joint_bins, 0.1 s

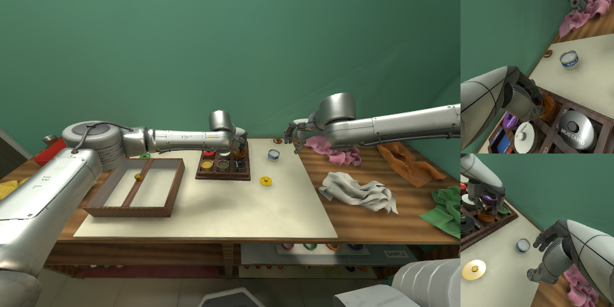R joints 98 91 -112 133 50 -49 80, 580 -340 171, 0 0 -100, 100 0 0, 49, tips 13 18 134, 26 84 135, 7 84 135, -11 43 71. L joints 83 24 -85 90 53 -49 54, 684 -147 87, 4 -4 -100, -73 68 -5, 6, tips 17 -39 134, 26 -62 135, 7 -59 135, -11 -46 61. Torso joints 660. Base. Camera 139 -16 566, 74 -12 -67, -16 -99 0

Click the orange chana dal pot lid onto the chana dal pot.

128 128 128 127 128 128 128 120 128 128 128 128 128 128 128 128 128 128 128 128 127 127 128 127 127 129 128 0 128 128 128 128 128 128 128 128 128 128 128 128 128 128 128 128
